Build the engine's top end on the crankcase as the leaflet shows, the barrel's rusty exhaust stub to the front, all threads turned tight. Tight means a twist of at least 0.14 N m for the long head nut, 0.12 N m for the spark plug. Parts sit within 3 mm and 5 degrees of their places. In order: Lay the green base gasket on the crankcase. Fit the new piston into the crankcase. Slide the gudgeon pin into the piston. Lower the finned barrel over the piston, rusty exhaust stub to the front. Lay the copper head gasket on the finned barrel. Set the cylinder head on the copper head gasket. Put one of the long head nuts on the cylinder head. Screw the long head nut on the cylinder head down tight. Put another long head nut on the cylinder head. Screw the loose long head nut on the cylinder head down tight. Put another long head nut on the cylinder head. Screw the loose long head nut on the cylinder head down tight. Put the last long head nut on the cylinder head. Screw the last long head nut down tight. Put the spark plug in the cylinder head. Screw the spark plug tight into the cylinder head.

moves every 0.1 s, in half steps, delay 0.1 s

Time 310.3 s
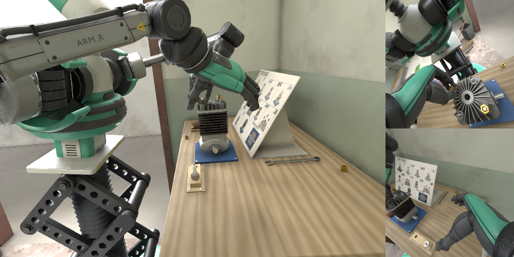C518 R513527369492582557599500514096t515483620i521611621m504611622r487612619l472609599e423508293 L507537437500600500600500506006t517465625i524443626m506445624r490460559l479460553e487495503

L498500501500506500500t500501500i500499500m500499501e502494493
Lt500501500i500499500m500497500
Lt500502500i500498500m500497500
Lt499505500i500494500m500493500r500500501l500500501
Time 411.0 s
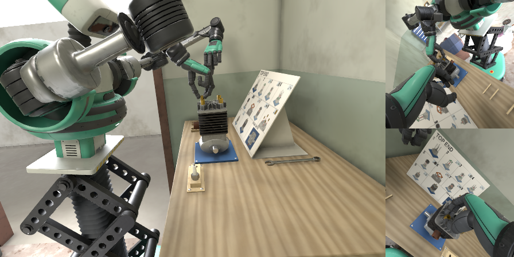C518 R506535452500600501599500511012t517535623i524562624m506563625r490542559l478541553e488484363 L520519507500600499533501594020t515470624i524435626m507436625r490460566l479461559e456499540

Rt500497500i500502501m500503501l500499503
Rt499497500m500499500r500500502
Rt499497500r500500502l501500502
Rt498497501m500499500
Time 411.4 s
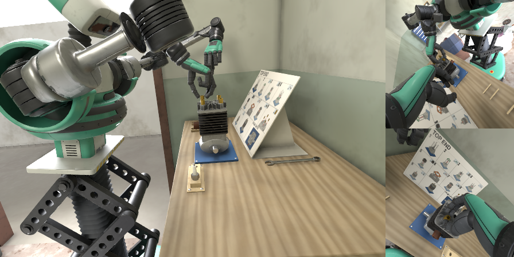C518 R506535452500600500600500510018t517532623i524565625m506565625r490541562l478540557e488484364 L520519507500600499533501594020t515470624i524435626m507436625r490460566l479461559e456499540

Rr500500502
Rr500500502l500500502
Rt499499501
R498500499500498500500
R498498501500466500500r500499501
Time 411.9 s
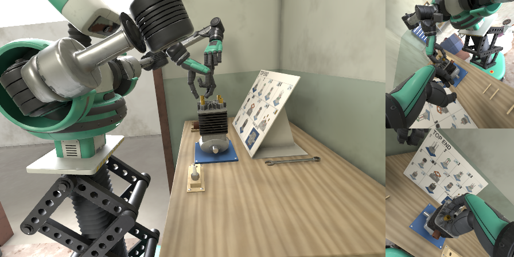C518 R506535452500600500599500510020t515529625i524565625m506565625r490541565l478540559e488484364 L520519507500600499533501594020t515470624i524435626m507436625r490460566l479461559e456499540

R500498500500422500500e502522437
R503498497500394500500
R503500495502386499500
R503502497502386499500
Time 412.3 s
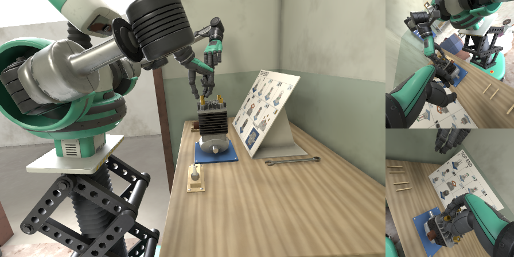C518 R506535452499600499572501570021t515529625i524565625m506565625r490540566l478540559e488492350 L520519507500600499533501594020t515470624i524435626m507436625r490460566l479461559e456499540

R504502499502390499500
R504500501502394499500
R504500501502396499500
R502502501502394499500t500505500i500495500m500496500e514544546
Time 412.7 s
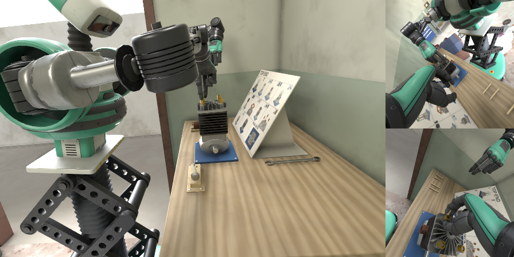C518 R506535452500600499502501600021t515529625i524565625m506565625r490540566l478540559e490504348 L520519507500600499533501594020t515470624i524435626m507436625r490460566l479461559e456499540

R501502502500390500500t500506500m500495500
R501500502500386500500t500506500i500494500m500495500
R501500502500384500500t500503499i499498499m500499499
R501500502502418499500t501511496i499494498m500495498r500500499l501500499
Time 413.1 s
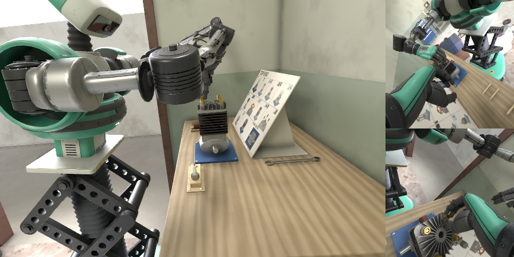C518 R507536452500600500437500577010t515535625i524560626m506560625r490540566l478540559e492509360 L520519507500600499533501594020t515470624i524435626m507436625r490460566l479461559e456499540

R500500500500504500500t502518493i498490496m500492496r500500497l501500497e500496494
R499500496498578499500t502523491i498488496m500490496e499492421
R498498494499610498500t502523491r500500497l500500497
R495496497502614499500t504515495i498491497m500499500r500500497l500500498
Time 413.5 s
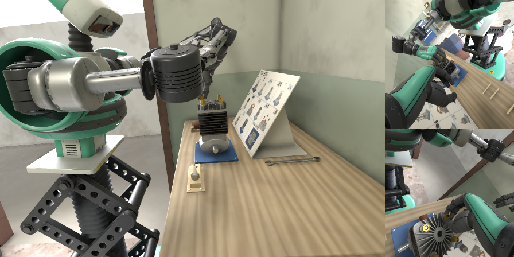C518 R507536452500600499447500585001t512539623i524559625m506552622r490540563l479540557e492509362 L520519507499600499533501594020t515470624i524435626m507436625r490460566l479461559e456499540

R494496502502612499500t506512496l500500498e484458425
R495496504500608500500t507510496i497492497m500501501r500500497l501501498
R495494504500604500500t507508497i498493498m500502501l501501498
R495494504502604499500t507505499i498495499m500505502r500501497l500501498
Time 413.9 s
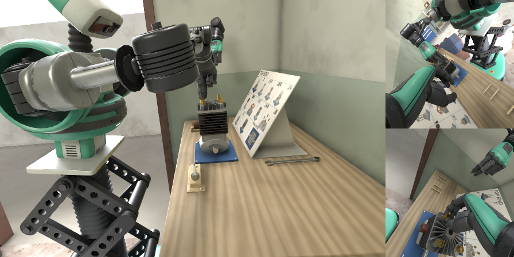C518 R506536451499600499532501595001t512539623i524558625m506552622r490540559l479541554e489498346 L520519507499600499533501594020t515470624i524435626m507436625r490460566l479461559e456499540

R493494506501608498500t507504499i499496499l500500498e490428530
R493494506499614498500t507504499l500501498e494430558
R494494508499616498500t506504499i499497499r499501499e494434583
R494494508499606498500t504503499l500501500e493448588
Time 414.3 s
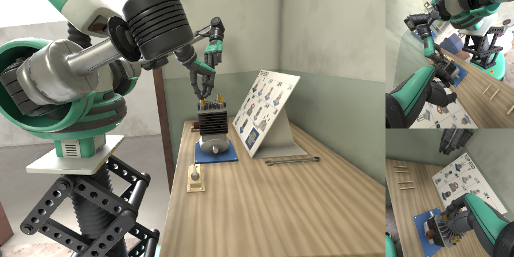C518 R506535451499600500591501542007t514536624i524559626m506557624r490541557l479542551e487485355 L520519507500600499533501594020t515470624i524435626m507436625r490460566l479461559e456499540

R498496507499532498500t500502500i500499500m500499500r500501500l500499501
R501498502499446498500t497500500i500501500m500497499r501499501
R503502495499396498500t497498500i501503500m500497498
R502502493499386498500t498498499i500503500m500499498e504556430
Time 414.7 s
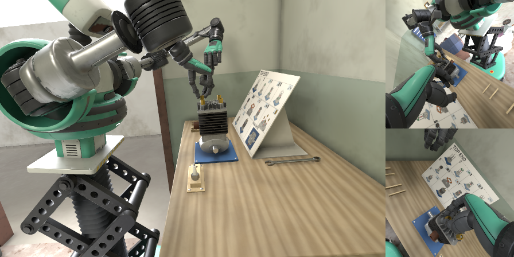C518 R505535453499600500588501548008t515536624i523559625m506559625r491541557l478541552e487485356 L520519508500600499533501594020t515470624i524435626m507436625r490460566l479461559e456499540

R503502495499388498500t498498499i500503500m500501499
R504500501501392498500t499496500i500505500m500504500
R504502501502394499500t500495501m500506501r499500503l501499502
R504500501500396500500i500502500r499499504l501498503
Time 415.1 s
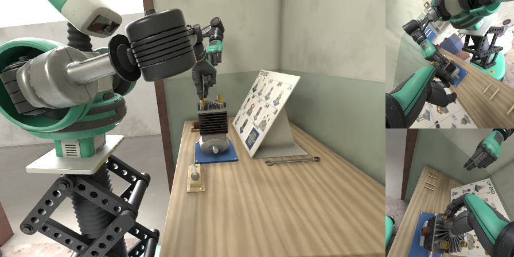C518 R506536452500600500517500599017t513531624i524564625m506563624r491540558l479540553e489500346 L520519507500600499533501594020t515470624i524435626m507436625r490460566l479461559e456499540

R502502499500392500500t502505500i500495500m500498501r499500508l500499507
R501502502500388500500i500495500m500497501r500500506
R501502502500384500500i500495500m500496500e511516593
R501500502499384498500t500501500i500498500
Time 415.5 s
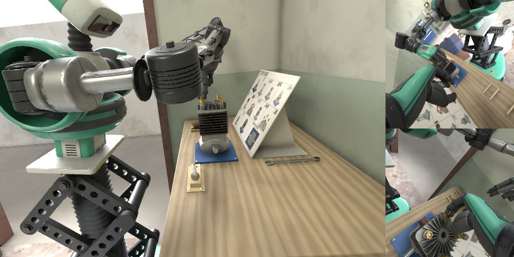C518 R506536452499600500450500587011t515535624i524560625m506562625r490540566l478539559e492508356 L520519507500600499533501594020t515470624i524435626m507436625r490460566l479461559e456499540

R501498502499434498500t501511496i499494498m500495498r500500499l501500499
R498498501500522500500t502523490i498488495m500490495r500500497l501500497
R499498496499590498500t503530486i497486494m499488494e497494413
R497496497499614498500t503527488i497487495m499493496r500500497l501500497
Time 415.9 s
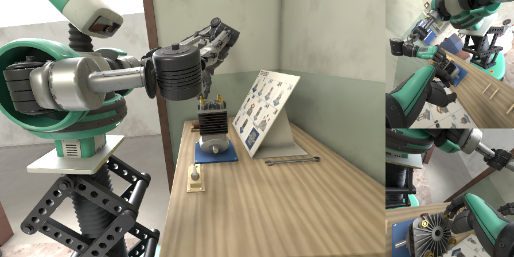C518 R507536452500600500442500581003t514538623i524559625m506553622r490540564l479539557e492508361 L520519507499600499533501594020t515470624i524435626m507436625r490460566l479461559e456499540

R496496501500614500500t505522491i497487495m500497499r500500497e486466410
R495496504502610499500r500500497l500500498
R495494504502606499500t505519492i497487495r500500497l500500498
R495494504502604499500t505517493i497490496m500499500r500500497l500500498
